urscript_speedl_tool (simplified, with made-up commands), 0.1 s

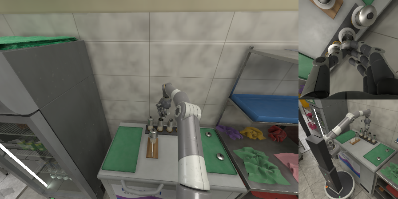R 136 677 819, -5 100 8, -51 -9 85, 11, tips 0 -16 175, 30 13 177, 0 19 179, -30 13 177. Base. Camera 902, 0 54 84, 100 0 0

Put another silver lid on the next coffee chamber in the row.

speedl(in_tool([0.087, 0.004, 0.033, 0.00, 0.00, 0.00]), a=5)
rq_move(254)
set_thumb([0.000, 0.000, 0.000])
set_index([0.000, 0.000, 0.000])
set_middle([0.000, 0.000, 0.000])
set_ring([0.000, 0.000, 0.000])
set_base([0.000, 0.000, 0.00])
